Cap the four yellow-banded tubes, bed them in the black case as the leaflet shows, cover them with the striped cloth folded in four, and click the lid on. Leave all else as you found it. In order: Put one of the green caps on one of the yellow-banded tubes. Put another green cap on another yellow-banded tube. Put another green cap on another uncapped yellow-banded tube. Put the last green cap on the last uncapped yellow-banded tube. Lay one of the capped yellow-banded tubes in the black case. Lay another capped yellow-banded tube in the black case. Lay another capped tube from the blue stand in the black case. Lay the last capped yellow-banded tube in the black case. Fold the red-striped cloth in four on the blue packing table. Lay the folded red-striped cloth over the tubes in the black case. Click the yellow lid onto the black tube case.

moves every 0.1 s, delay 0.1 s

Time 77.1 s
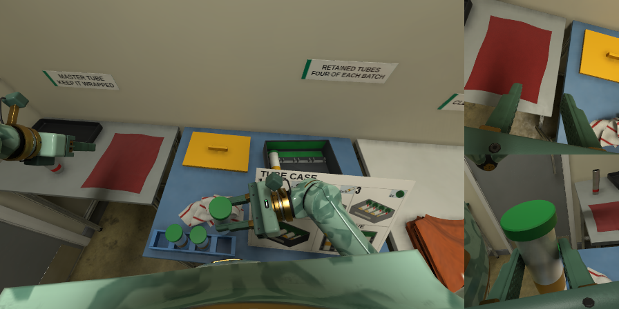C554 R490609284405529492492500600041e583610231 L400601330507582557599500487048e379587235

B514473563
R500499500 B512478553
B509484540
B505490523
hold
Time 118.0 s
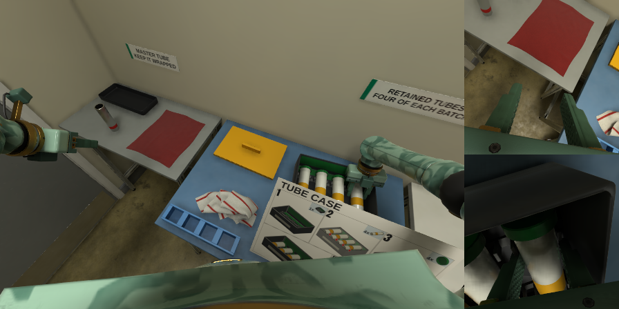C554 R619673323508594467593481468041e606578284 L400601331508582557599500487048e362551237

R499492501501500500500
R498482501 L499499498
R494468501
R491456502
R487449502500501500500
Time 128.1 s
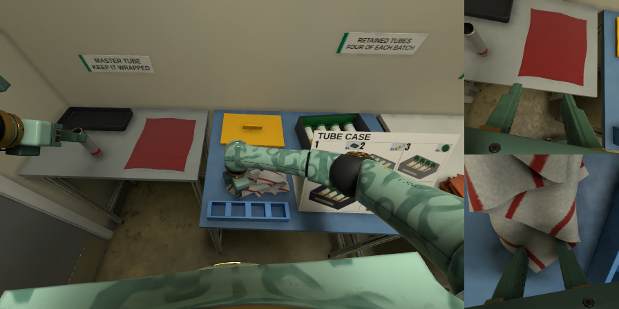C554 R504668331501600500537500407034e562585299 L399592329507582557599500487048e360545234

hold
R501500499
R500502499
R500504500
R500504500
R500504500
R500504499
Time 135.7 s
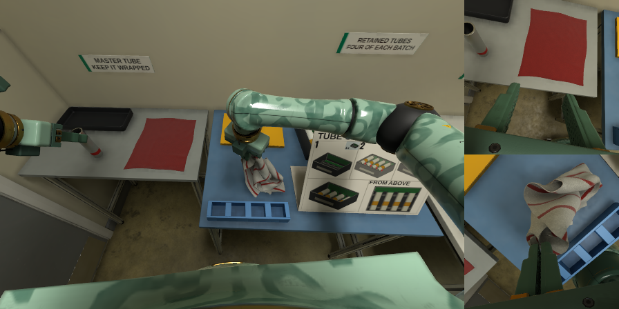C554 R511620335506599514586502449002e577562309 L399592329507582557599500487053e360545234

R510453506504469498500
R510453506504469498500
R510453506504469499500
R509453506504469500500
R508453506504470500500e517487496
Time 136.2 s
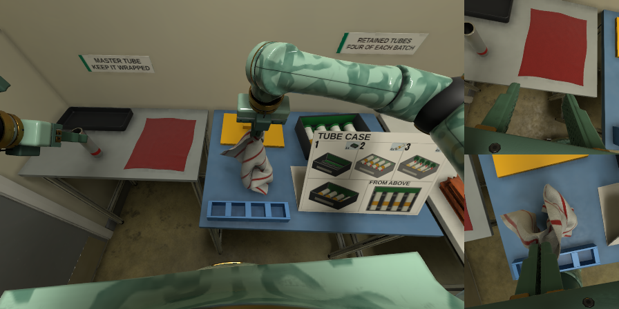C554 R517595339498597522600501502002e586550310 L399592329507582557599500487053e360545234

R508454505504471501500
R507457504504473501500
R506458503504476501500
R504467502503482501500
R502482501501491500500
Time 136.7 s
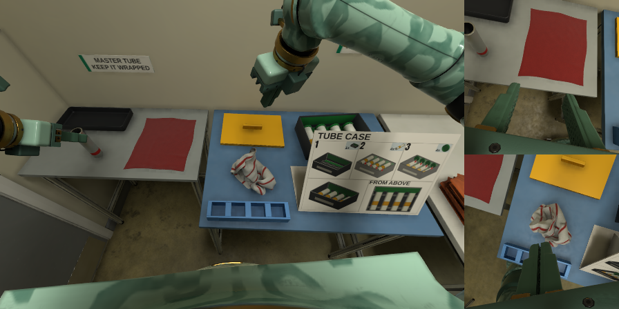C554 R520572341485596525587501549001e593543308 L399592329507582557599500487053e360545234

hold
hold
R500499500500500500500
hold
R499504499500502500540
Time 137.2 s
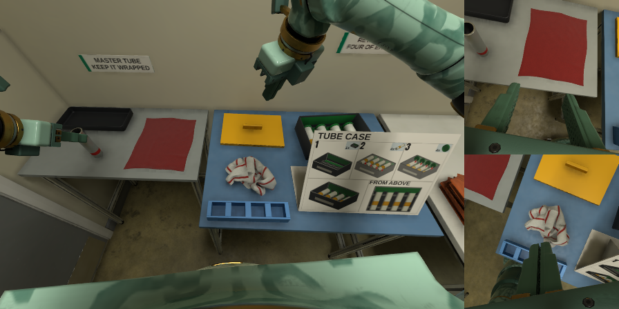C554 R520570341484596525585501553001e594541308 L399592329507582557599500487053e360545234

R495514497498506500540
R490527494496512500540
R485539492494518499529
R482548491493522499500
R480551491493523499500e479524505
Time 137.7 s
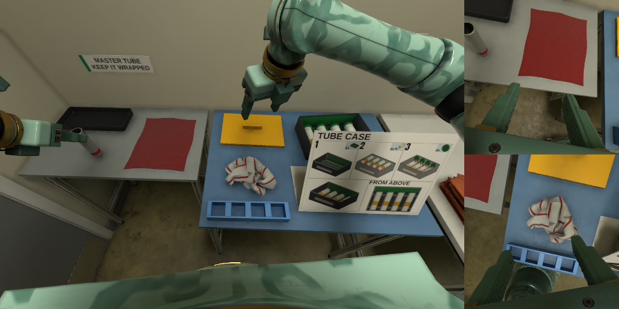C554 R516583339489597521594503535070e590544309 L399592329507582557599500488053e360545234

R480551490493524500500
R481551489493524500500
R481551489493523500500
R480551490493523500500
R479551490493524500500e474529497
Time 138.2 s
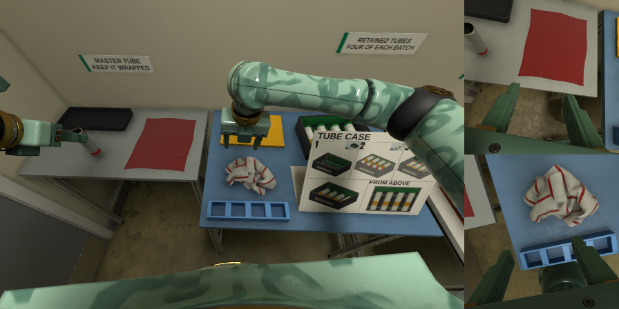C554 R505610334497599511600504492070e578556311 L399592329507582557599500488053e360545234

R480550490493523500500e474530494
R482546490494521500500
R486535492495517500500
R490524495497511500500
R495511498499505500500
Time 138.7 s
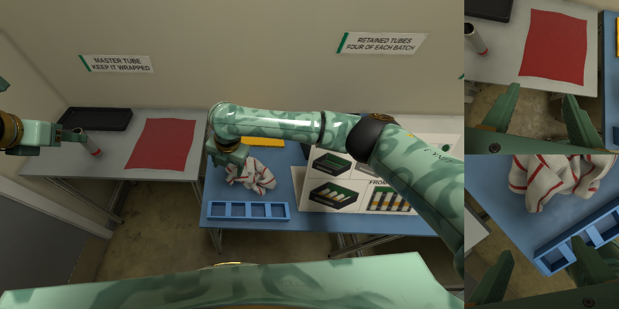C554 R496633329500600500590500457070e565569309 L399592329507582557599500488053e360545234

hold
hold
hold
hold
R502502500503505503468
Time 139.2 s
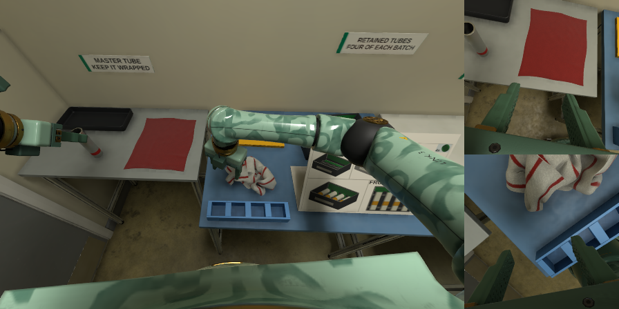C554 R495634329501600500589500455070e563570308 L399592329507582557599500487053e360545234

R504506500507510505500
R507510500511516507500
R508512500514520509500
R509514500515522510500
R510514500516523511500e522524480
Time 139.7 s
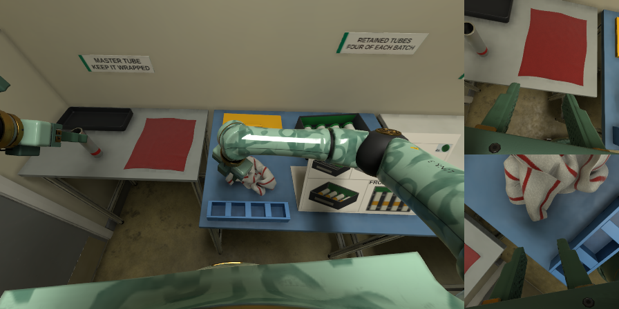C554 R498639329491598519574519435038e571575305 L399592329507582557599500487053e360545234

R510513500516523511500e518536469
R509513500516523511500e511554449
R510513500516523511500e502562431
R512513500516523510500e494557423
R514513500517524510500e487546423
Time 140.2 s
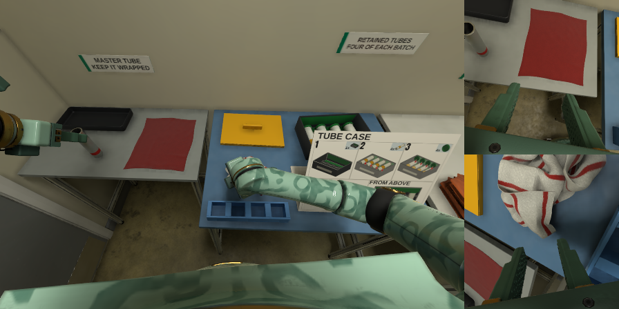C554 R503646329487586550536551422038e578596284 L399592329507582557599500487053e360545234

R514512500516523509500e482535427
R512510499513518507500e481523441
R508507499509512504500e483512458
R505504499505507502500e489506477
hold
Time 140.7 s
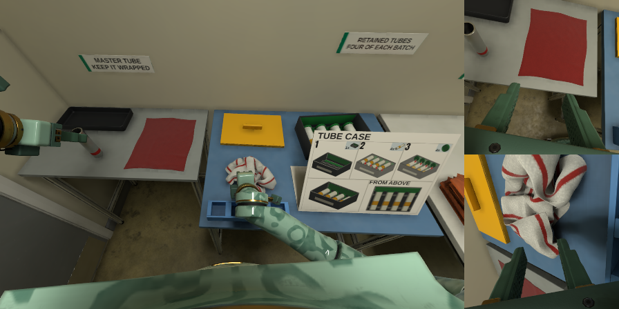C554 R508650329496572570504570428038e571612252 L399592329507582557599500487053e360545234

hold
hold
R499505505e495500499
R499510510e491501497
R500514512e489502497
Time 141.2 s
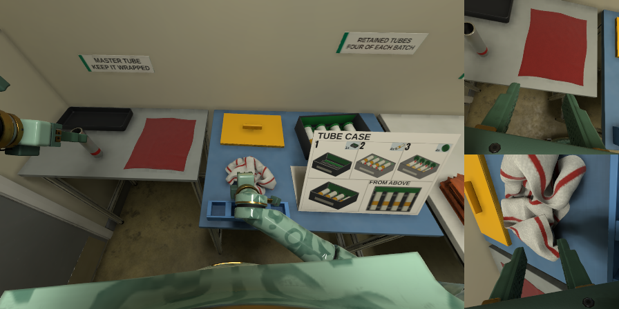C554 R508652330496571570503570429038e569613250 L399592329507582557599500487053e360545234

R500515512e489502498
R500514513e488501499
R500514513501500500500e488501500
R500513511e488501499
R499511509e488500499
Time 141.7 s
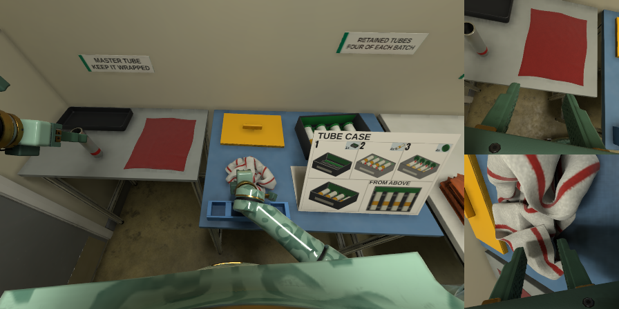C554 R508660337497571571503571429038e562613249 L399592329507582557599500487053e360545234

R500506506e492500499
R500502502
hold
hold
R500500500500500500462
Re496500497
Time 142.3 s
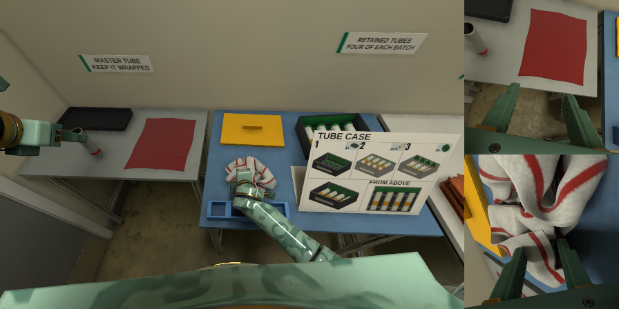C554 R508662339496571571503571430038e559614249 L399592329507582557599500487053e360545234

R500500500
hold
R500500500
hold
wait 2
R500490500500495500500e503501496
